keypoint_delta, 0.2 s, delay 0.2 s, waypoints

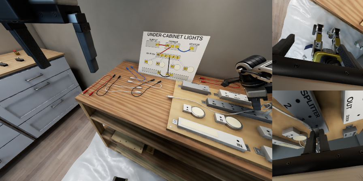R 550 328 265, 49 81 -33, 56 0 83, 10. L -149 86 186, 0 100 0, 99 0 -15, 110. Base. Head 8 41. Camera 400, 0 66 75, 100 0 0

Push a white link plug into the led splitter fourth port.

R500515500506500508495500492 L500500500 B500500500
